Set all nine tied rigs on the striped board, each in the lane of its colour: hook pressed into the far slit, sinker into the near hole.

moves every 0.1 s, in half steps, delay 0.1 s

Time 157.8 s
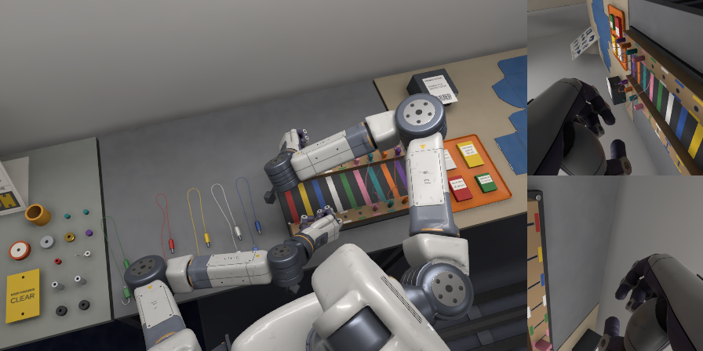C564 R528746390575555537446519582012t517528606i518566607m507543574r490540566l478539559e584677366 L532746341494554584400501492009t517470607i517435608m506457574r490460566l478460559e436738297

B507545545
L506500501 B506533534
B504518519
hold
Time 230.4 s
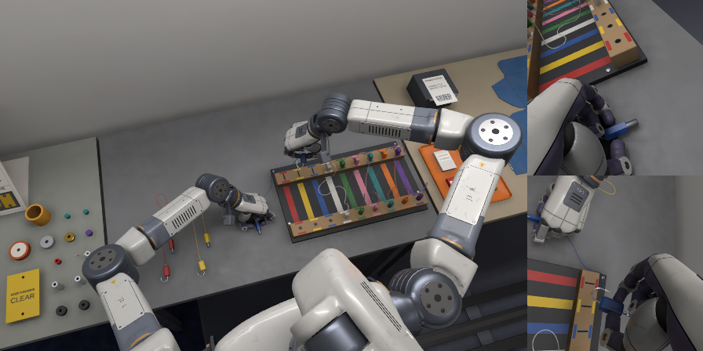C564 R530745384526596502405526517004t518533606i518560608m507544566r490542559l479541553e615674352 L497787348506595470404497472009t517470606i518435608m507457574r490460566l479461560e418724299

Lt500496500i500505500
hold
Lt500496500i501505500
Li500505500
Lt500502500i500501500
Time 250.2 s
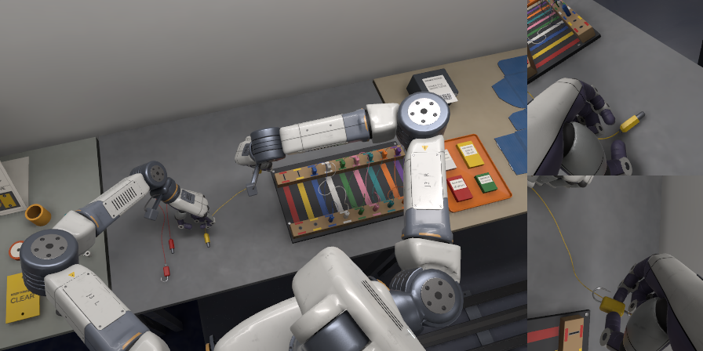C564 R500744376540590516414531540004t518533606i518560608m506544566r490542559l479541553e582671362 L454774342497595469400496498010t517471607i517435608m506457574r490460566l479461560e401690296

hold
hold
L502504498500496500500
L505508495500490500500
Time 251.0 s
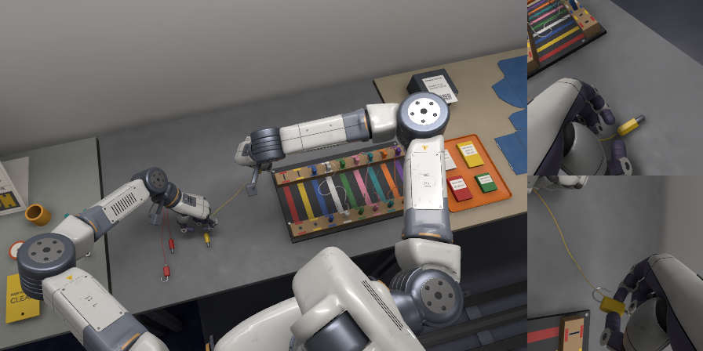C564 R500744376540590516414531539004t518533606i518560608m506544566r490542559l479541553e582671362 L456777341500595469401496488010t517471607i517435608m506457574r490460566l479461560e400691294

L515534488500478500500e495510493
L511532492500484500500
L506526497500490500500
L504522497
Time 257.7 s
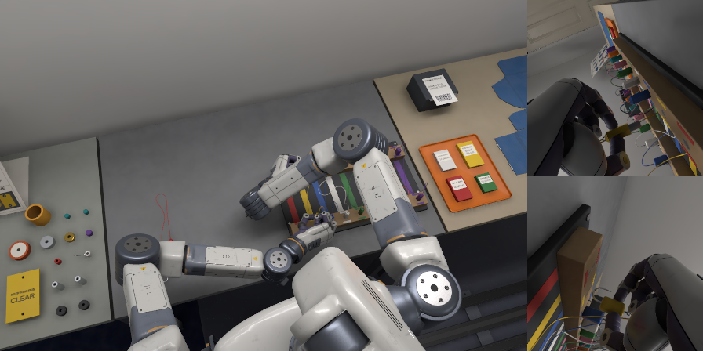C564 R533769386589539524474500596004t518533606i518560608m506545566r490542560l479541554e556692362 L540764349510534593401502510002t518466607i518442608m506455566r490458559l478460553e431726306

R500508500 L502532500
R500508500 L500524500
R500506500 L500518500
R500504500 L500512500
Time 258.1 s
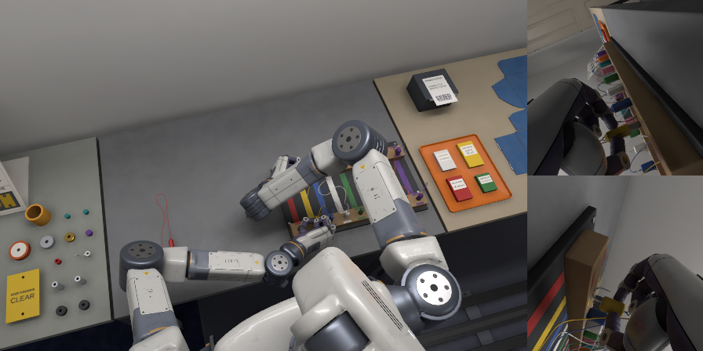C564 R533770386589539524474500596004t518533606i518560608m506545566r490542560l479541554e555693362 L541770349510534593401501510002t518466607i518442608m506455566r490458559l478460553e432730303

R500504500
L500504500
hold
Ri500497499
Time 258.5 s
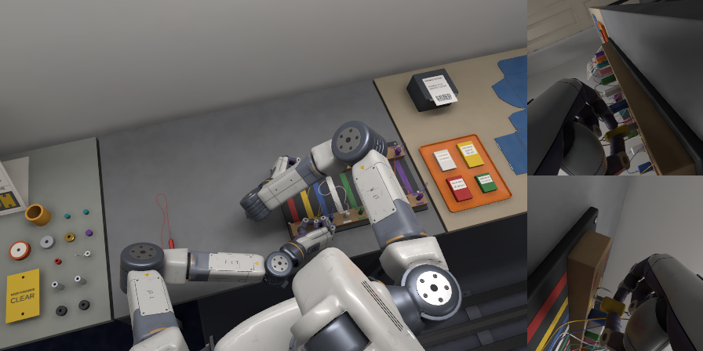C564 R533771386589539524474499596004t518533606i518560608m506545566r490542560l479541554e555694361 L541771349510534593401501510002t518466607i518442608m506455566r490458559l478460553e432731303

Ri501496498r500500499
Rt501502499i501495498m500500499r499500498l500500499
Rt501503499m500500498r499501498l500501498
Ri501494498m500500497r500501498
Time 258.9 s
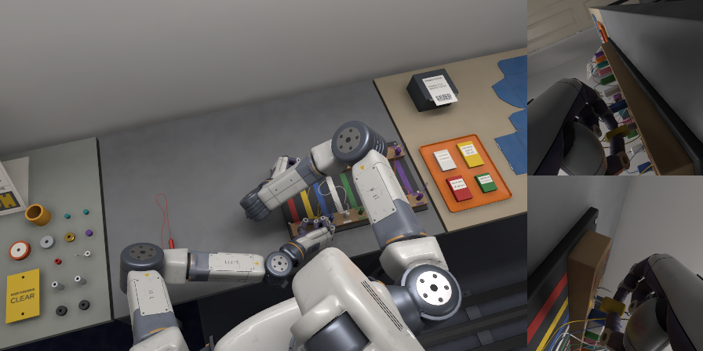C564 R533771386589539524474499596004t518533606i518560607m506545566r490542558l479541553e555694362 L541771349510534593401501510002t518466607i518443608m506455566r490458559l478460553e432731303

Rt501508496i502491495m500500499 Lt500496498i501505497m500501502r500500501l501500501
Rt502517491i504483490m500500501r500500501l500500501 Lt501491496i502509495m500501501l501500500
Rt503525484i505477483m500500501r499500500 Lt501487493i503512492m500500499r500499499l501499499
Rm500500499r500500499l500500499 Lm500499498r500499498l500499498
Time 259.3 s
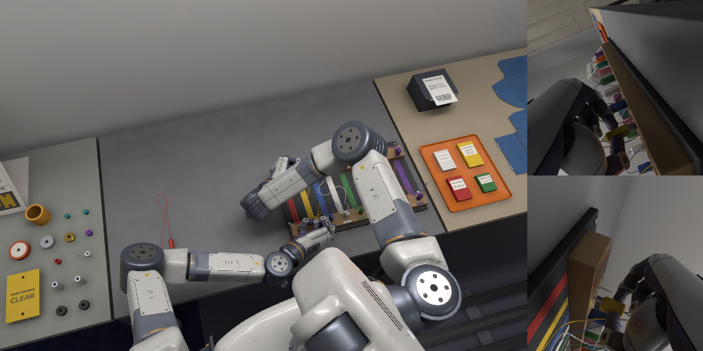C564 R533771386589539524474499596004t518533606i518559608m506545565r490543558l478542552e555694362 L541771349510534593401501510001t518466607i519443608m506456567r490458560l479460554e432731303

Rt503526483i506476482 Li503512493m500499497r500499497
Ri506475482 Lt501487493l500499498
Lt501485492i503514491
Lt502482490i504516489m500500499
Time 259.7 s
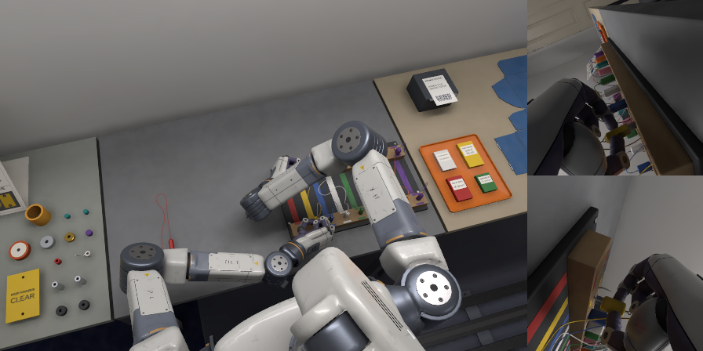C564 R533771386589539524474499596002t518535606i518559608m506545563r490542556l478542551e555694362 L540771349510534593401501510001t518466607i518443608m506455564r490457557l478458551e432731303

R500502500 Lt501484491i503515490r500499499
R500504500 Lt501486493i503513492
R500506500 L500502500t501485492i503514491
R500510500 L500504500t501486493i503513492
R500514500 L500506500t501484491i503515490
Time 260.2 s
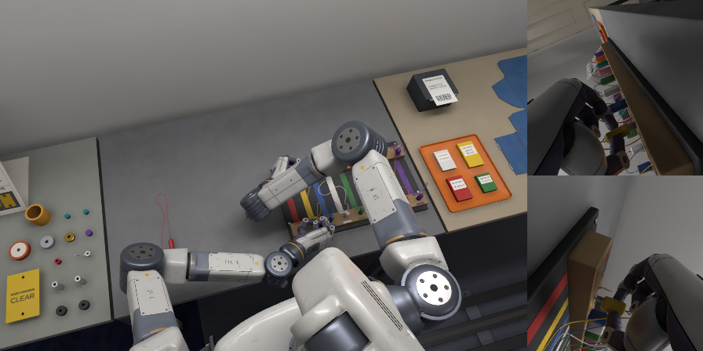C564 R533771386589539524474499597002t517535606i518559608m506545563r490542556l478542551e555694361 L540771349510534593401501510001t518465607i518443608m506455563r490456556l478458551e432731303

R500518500 L500508502t502481488i504518487
R502522502 L500512502t503478486i505520485
R502522502 L498512502t503476484i505522483
R502526502 L498514502t504474482i506524481e502502500
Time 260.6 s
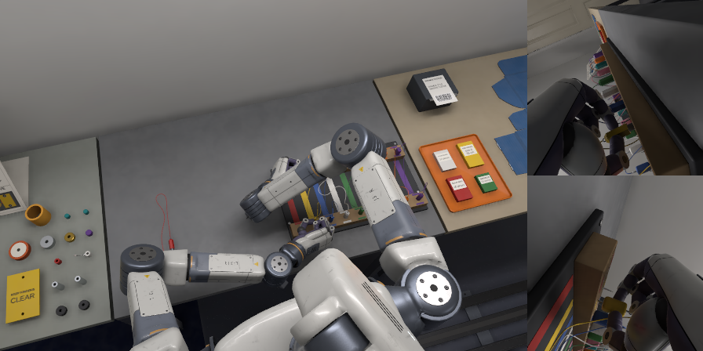C564 R533772386589539524474499597002t516535605i518560608m506545563r490542556l478542551e555695361 L540772349510534594401501510001t518465607i519443608m506455563r490456556l478458551e432732302

R504530501e508528497 L500516502t504474481i506524480
R504532503e510530497 L500518502
R504530503e508524497 L499518504
R502522502 L499516504
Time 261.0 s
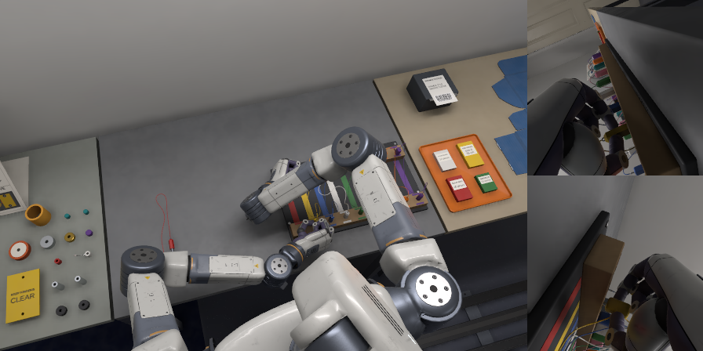C564 R533775386589539525474498597002t514535605i518559608m506545563r490542556l478542551e556699361 L540774348510534594401501510000t517465607i518443609m506455563r490456556l478458551e433732302

L499518504498500500500
R504520499 L499520504
hold
R504520497 L499520506
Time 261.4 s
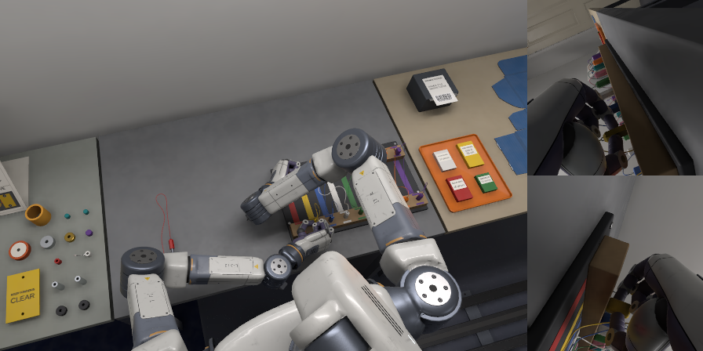C564 R533775386589539525474498597002t514536605i518559608m506545563r490542556l478542551e556700361 L540774348510533594401501511000t516464606i518443609m506455563r490456556l478458551e433733302

L499520506
hold
hold
R504516497t505516491i504482489 L499516506t504483489i504518488
R504514497t501504498i501495498 L499514506t501496498i501505498
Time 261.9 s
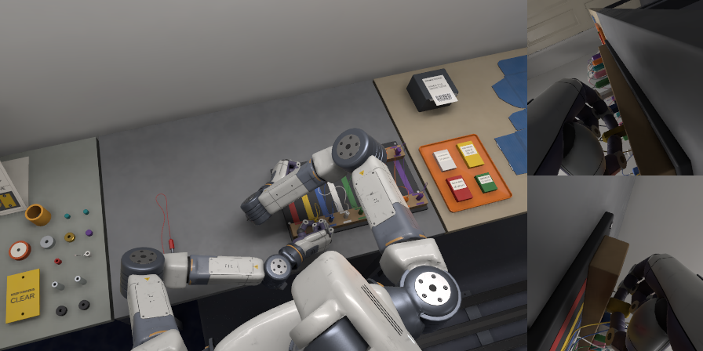C564 R533775386589539525474497597001t514536605i518560608m506545563r490542556l478542551e556700361 L540774348511533594401502511000t515464606i518443609m506455563r490456556l478458551e433733301

R504508499t500498500i500501500 L499510506t500502500i500499500
R504504499t500496501i500502500 L497502506t501504501i500496500
R504498499t500493501i499505500m500500501r500500501l500500501 L497492506t501506501i499492499m500500501r500501501l500500501
R500492500t502492502i499505500m500499505r500499502l500499504 L498486502t502507501i499492499m500501505r500502503l500502504
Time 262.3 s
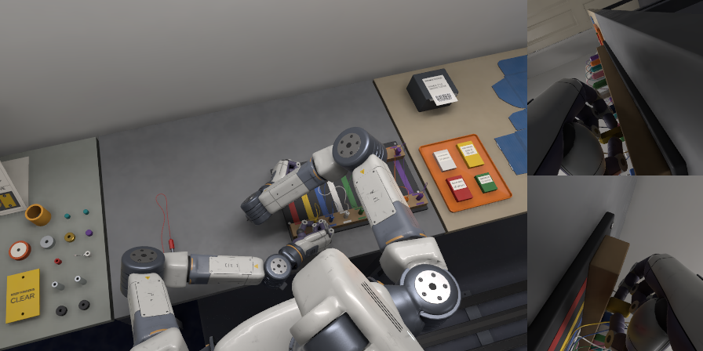C564 R533775386588540525474499596006t513533605i518563608m506545563r490542556l478542551e557699361 L540775348510534593401501511005t515467606i518440609m506455563r490456556l478458551e433733301

R492486497t503496501m500499507r500498506l500499503 L499484490t501502500i499495499m500502507r500504505l500501503
R483480496t503499500m500499507r500499504l501498505 L498478482t501500500i500499500m500501507r500502506l501502505
R479472495496498501500t502501500i500500499m500500505l500500503 L491468475498500500500i500502500m500500506r500501504l500500503
R479466495492494503500i500499500m500500503r500500502l500500503 L482458474494498501500t501499500l500500503
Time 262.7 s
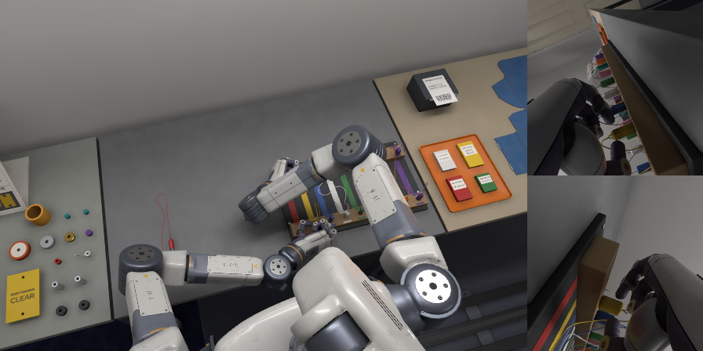C564 R531772385589539524474500596013t516527606i517567608m506543571r490541562l478540556e556698361 L540771346510534593401501510011t517471607i517434608m506457571r490460562l478460556e431732302

R483464494489490508500i500499500m500500502 L466454474488498500500r500500502l500500502e463456509
R485466494483486510500r500500502 L446454475482496498500m500500501r500500502e448446503
R483466496480482513500r500500502l501500501 L422462472476496499500r500500502e426436490
R475470495476480513500r500500502 L405468470474496499500r500500502l501500501e411432471
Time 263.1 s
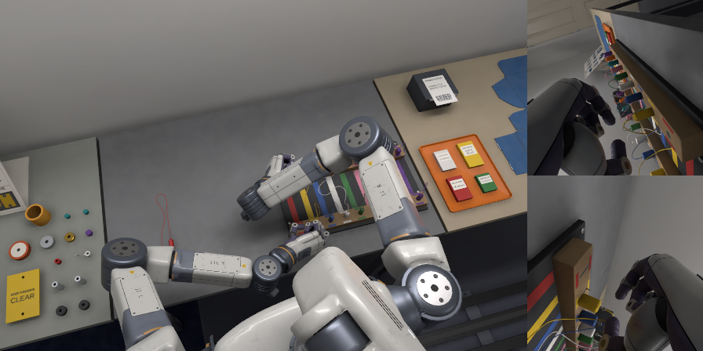C564 R527765384584547527466507594012t517528606i517566608m506543574r490541564l478540558e559691362 L531762341509543590400502508009t517470607i517435608m506457574r490460565l478460558e424724303

R467474492474480514500 L397474469472496500500e406424460
R459476491474478516500r500500501l500499501 L395476468472496500500l500501501e406418448
R450478490474478516500 L393478468472494500500l500501501e411414437
R447476493474478516500 L393478468472494500500e416404428
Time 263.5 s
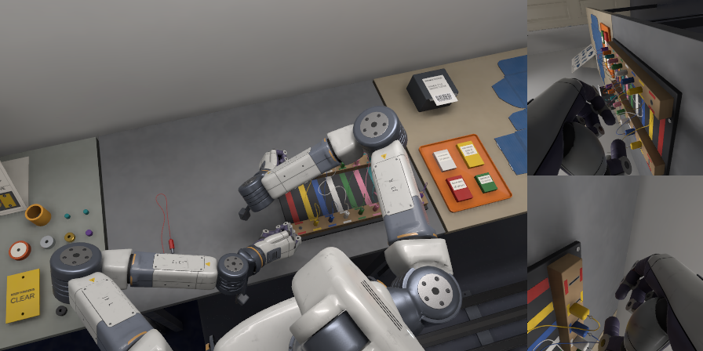C564 R520760383575560530451519585012t517528606i517566608m506543574r490541565l479539559e565684364 L511757334507560580400504505009t518470607i517435608m506457574r490460566l479461559e406709296

R442478490474478516500 L393480470470496500500e425400419
R440476490474478516500 L397480471470496500500e437394418
R438474490474476516500e508482499 L398482473470496500500e451388418
R438474490474478516500e504484499 L404484476472496500500e470384427
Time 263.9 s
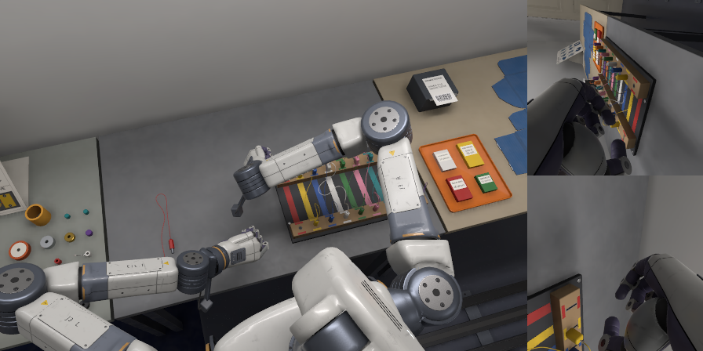C564 R507756381563572528436528572012t517528606i517566608m506543574r490541566l478539560e567680364 L490753327505574567400505501009t518470607i517435608m506457574r490460566l479461560e391690280

R449478493480482513500e502490500 L422488486478496501500
R461486495485488510500e500498500 L443494493484496500500
R467488496487490508500e500498500 L453500498486496500500
R469488496489490508500e496498501 L456502500486498502500e506442487
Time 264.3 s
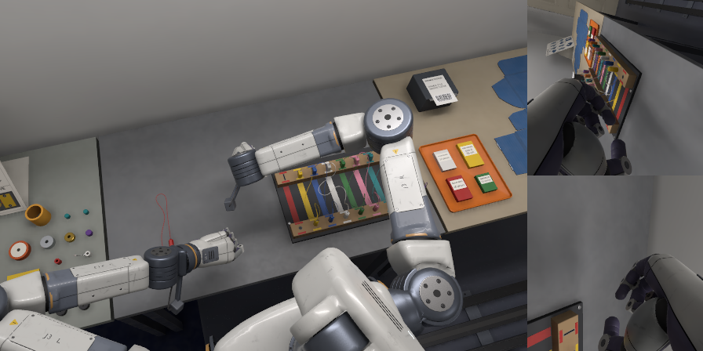C564 R497752379554581525426531560012t517528606i517566608m506543574r490541566l478539560e567678364 L475752324504583556400506498009t518470607i517435608m506457574r490460566l479461560e386671268

R471488496489492508500e496498501 L460502499486498502500e504458485
R475492495491494505500 L466500501490498501500e500482482
R479494497493494505500 L472502502492498501500e495498480
R479494495495494505500 L474502503492498501500e493502481
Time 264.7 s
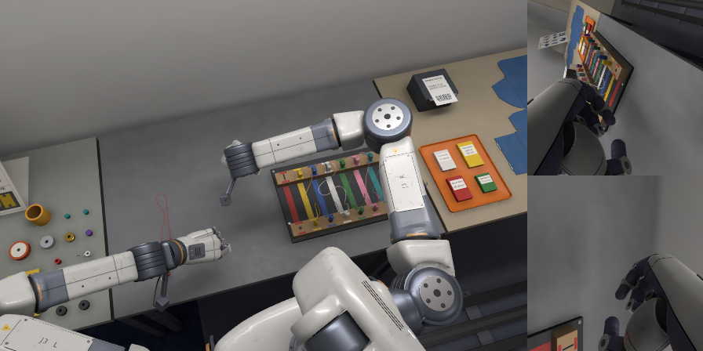C564 R492750378549584522422532553012t517528606i517566608m506543574r490541566l478539560e566677363 L468752323502587549400505496009t518470607i517435608m506457574r490460566l479461560e387663264

R481494496495494505500 L476502503492498499500e493506481
R481492496492494503500 L476502501492500499500e493508479
R481494496492494503500 L476502501492500499500
R479492495493494505500 L478502501492500501500
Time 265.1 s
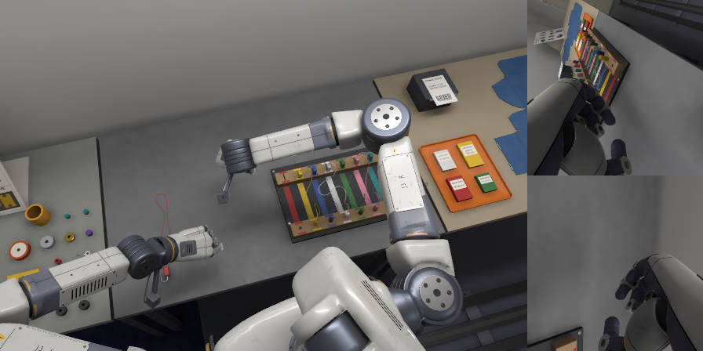C564 R488749377546587520419532548012t517528606i517566608m506543574r490541566l478539560e565677363 L463752324502589545400505495009t518470607i517435608m506457574r490460566l479461560e386664260

R468492488489492508500 L464504503488498500500
R450494476483486510500 L438508506482496500500e484554452
R438500460478480513500 L418510507476496499500e485560450
R436508446474478516500 L412512506472496500500e492550467
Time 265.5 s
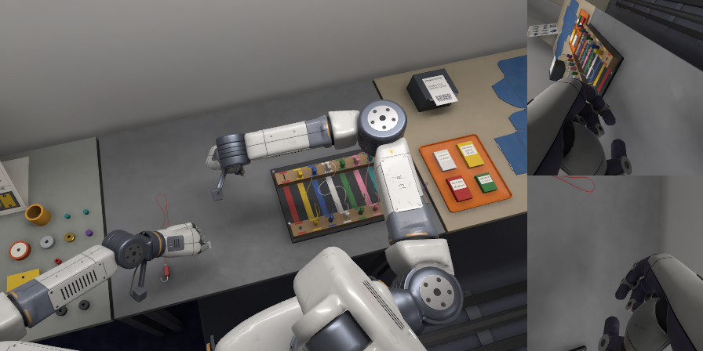C564 R480748374540591515413531539012t517528606i517566608m506543574r490541566l478539560e563679363 L453753324501593536400504493009t518470607i517435608m506457574r490460566l479461560e383671253

R441516433472476516500 L416510507469496498500e496532486
R444522427474476516500 L422508508472494500500e501512504
R443526421474478516500 L427508510472494500500
R441526419474478516500 L429508509472496500500
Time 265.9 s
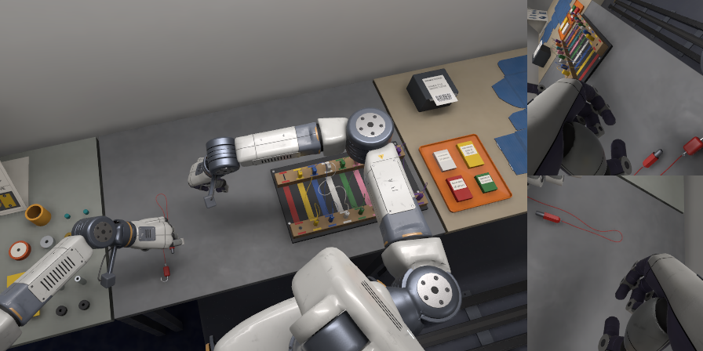C564 R467751359528596503406527518012t517528606i517566608m506543574r490541566l478539560e558685363 L437756325502599516401504489009t518470607i517435608m506457574r490460566l479461560e381678248

R439528417472478516500 L428510507472496500500
R438530415474478516500e462552485 L433510509472496502500
R438532415474478516500e459550481 L437510508470496502500e505510536
R438530415474478516500e459554477 L441510508470496500500e505512540
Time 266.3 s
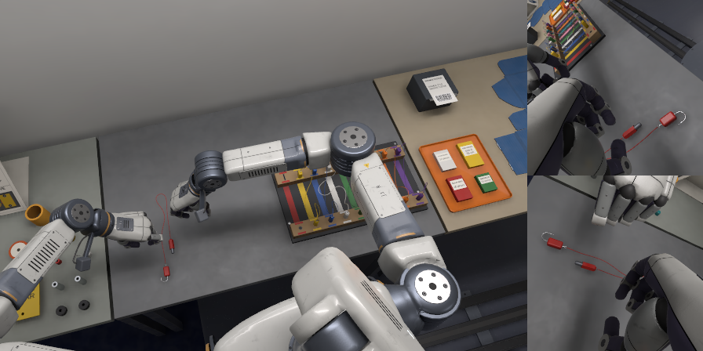C564 R454757342519598489402519499012t517528606i517566608m506543574r490541566l478539560e551695360 L423757326502600497401501486009t518470607i517435608m506457574r490460566l479461560e382678253

R443536421474478516500e460560473 L440510506472496500500
R448542428474480516500 L444508507474496501500
R458548441478482515500 L450506507476496501500
R470550454481486513500 L458506506480496501500e506518529
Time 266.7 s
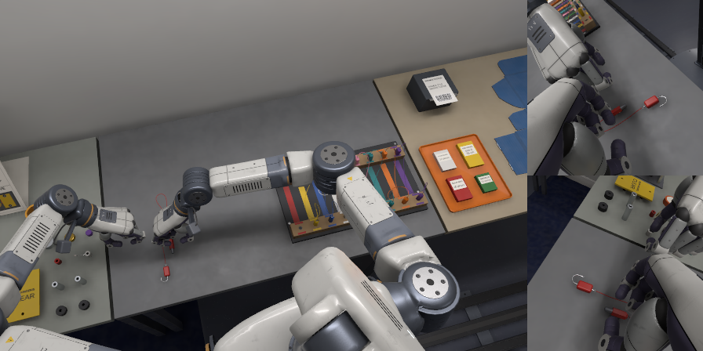C564 R443764326511596473402507482012t517528606i517566608m506543574r490541566l478539560e543707355 L411759326503597478401499483009t518470607i517435608m506457574r490460566l479461560e384680262

R480544468487490508500 L466504504486498500500e505520520
R487532480 L476504501
R495520491498498502500 L486502502
hold
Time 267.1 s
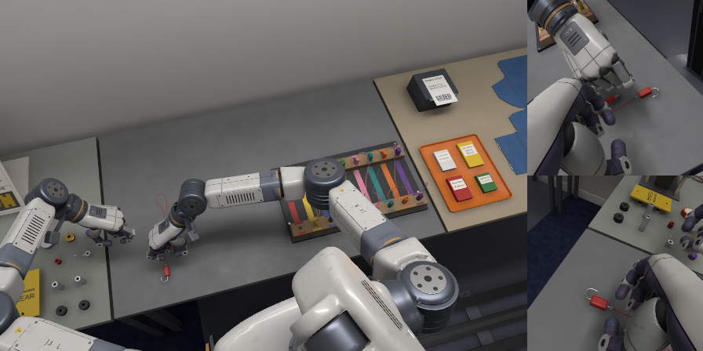C564 R439772320509594467403501476012t517528606i517566608m506543574r490541566l478539560e539716350 L405760327503595470402498482009t518470607i517435608m506457574r490460566l479461560e385683266

R500502500
L500500500
hold
R500502500
R496510497
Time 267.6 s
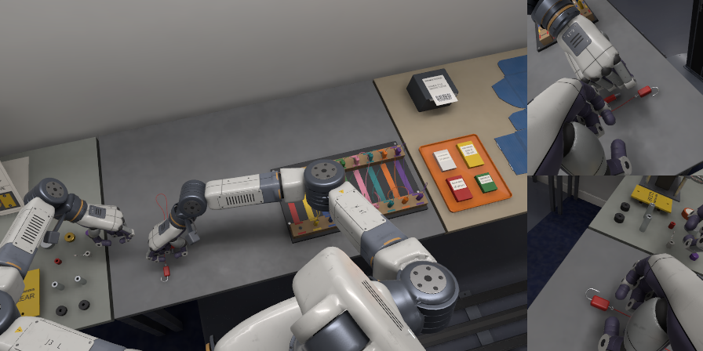C564 R439773320508594467403500476012t517528606i517566608m506543574r490541566l478539560e538717349 L405760327503595470402497482009t518470607i517435608m506457574r490460566l479461560e385683267

R491518491
R484530484500498500500
R480540483
R481548480
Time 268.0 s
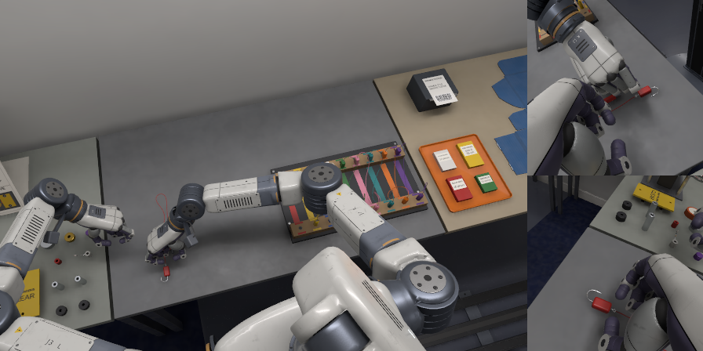C564 R437776318509594467403500475012t517528606i517566608m506543574r490541566l478539560e536719347 L405760327503595470402497482009t518470607i517435608m506457574r490460566l479461560e385683266

R484546486
R491536491
R496526497
R500518498
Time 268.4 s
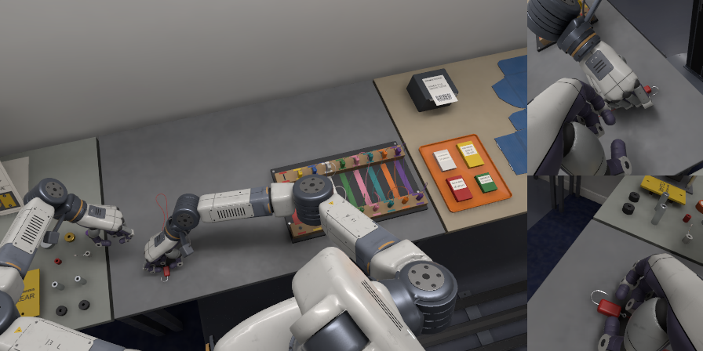C564 R434785315509594467403500475012t517528606i517566608m506543574r490541566l478539560e532724342 L405760327503595470402497482009t518470607i517435608m506457574r490460566l479461560e385683266

R500512500
hold
hold
Rt501505500i501495500
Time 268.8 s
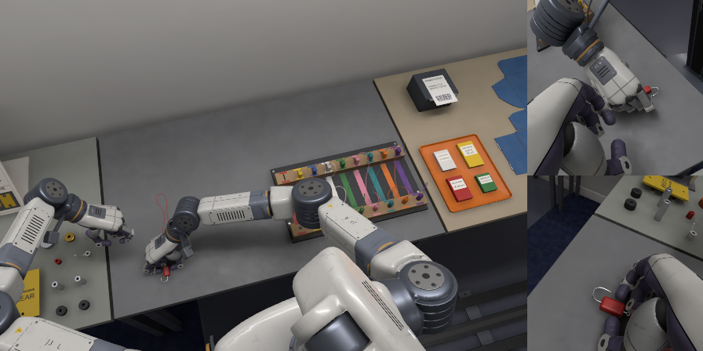C564 R433787315509594467403500475012t517528606i517566608m506543574r490541566l478539560e532725341 L405760327503595470402497482009t518470607i517435608m506457574r490460566l479461560e385683266

Rt500505500
Ri500495500
Ri500495500
Rt500499500i500499500
Rt500499499i500498499
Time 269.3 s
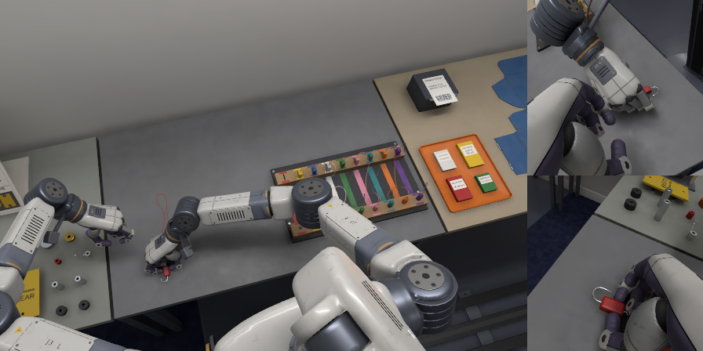C564 R433787315509594467403500475005t518532606i518561608m506543574r490541566l478539560e532725341 L405760327503595470402497482009t518470607i517435608m506457574r490460566l479461560e385683266

Rt501502498i501496497m500500498r500500497l501500498
Rt500504498i501495497m500500497
Ri501496498m500500497r500500497l501500497
Ri501496499m500500497r500500497
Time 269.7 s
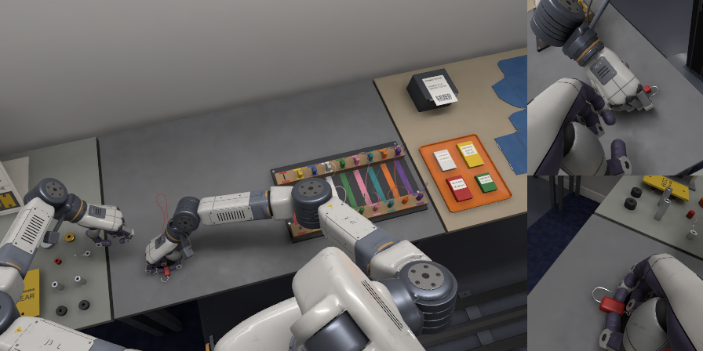C564 R434787315509594467403500475004t518533605i518559607m506543571r490541563l479539558e532725341 L405760327503595470402497482009t518470607i517435608m506457574r490460566l479461560e385683266

Rt500501500i500498500m500500497l500500498
Rm500500497r500500497l500500498
Rr499501498l500501498
R500500500m500501498
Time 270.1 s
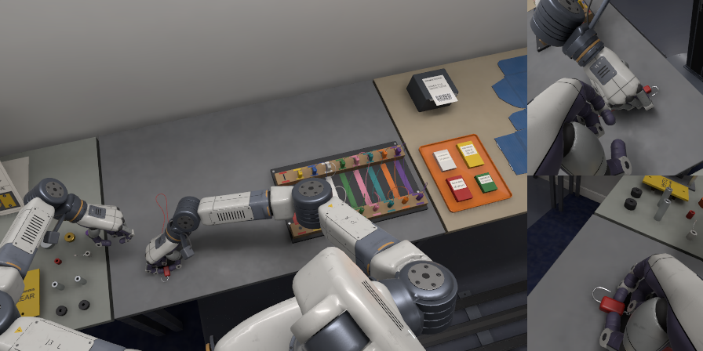C564 R434787315509594467403500475004t518533606i518560607m506543568r490541560l479539555e532725341 L405760327503595470402497482009t518470607i517435608m506457574r490460566l479461560e385683266

R500494500
R500482502
R503466504e504476518
R507448507502502498500
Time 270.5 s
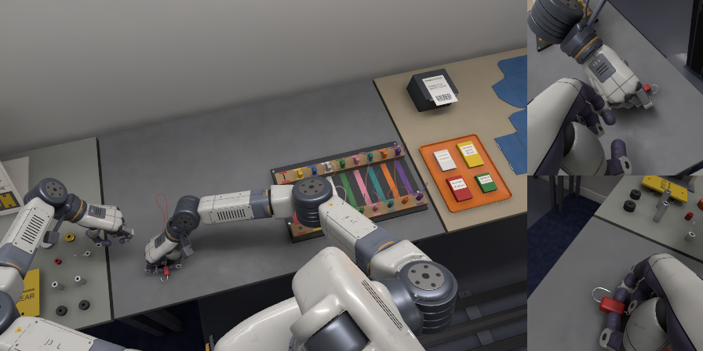C564 R434785315509594467403500475004t518533606i518560608m506544566r490541559l479540554e532725342 L405760327503595470402497482009t518470607i517435608m506457574r490460566l479461560e385683266

R512434513506506497500
R524428525511510492500 L506502503
R534428540517514490500i501496498 L513506504
R544440555520518487500t500502499i501495498r500501499l500501499 L523510509498500500500
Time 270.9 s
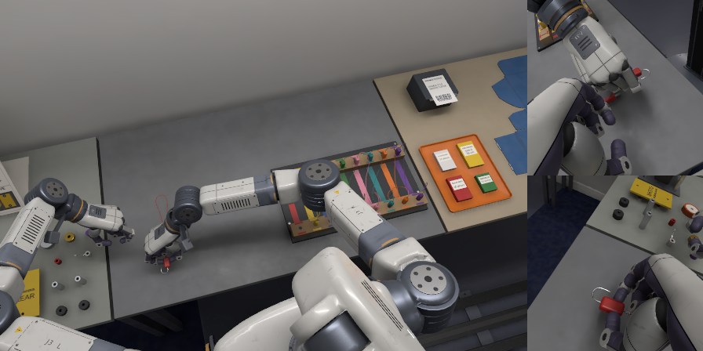C564 R437772319510595472402505480004t518533606i518560608m506544566r490541559l479540554e535716348 L405760327503595470402497482009t518470607i517435608m506457574r490460566l479461560e385683267

R551450566524520487500t500503499m500500498r500501498e536424542 L530512514
R556456573526522484500t500503498m500501498l500501498 L541514519
R558460575526522484500t500504498i501494497m500501498r500501498 L547516520
R559462577526522484500 L549520520
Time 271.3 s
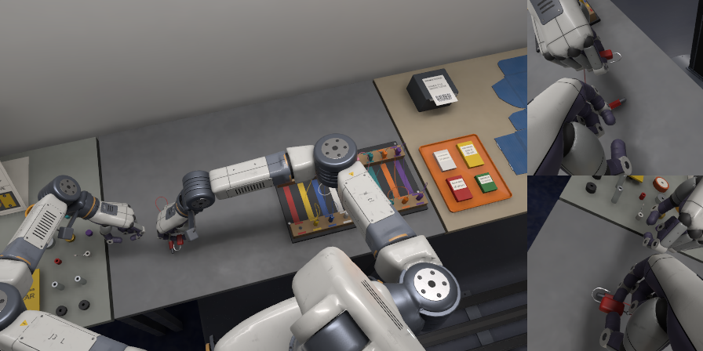C564 R448762333516598486401516496004t518533606i518560608m506545564r490542557l478541552e543701357 L412763330503595469402497482009t518470607i517435608m506457574r490460566l479461560e386684270

R559462577526522484500m500500499l500500499 L547520520e509504525
R557460577526522484500m500500499e528440514 L545522518e512502527
R559462577526522482500e526436511 L541522517
R557460579526522484500 L534526516
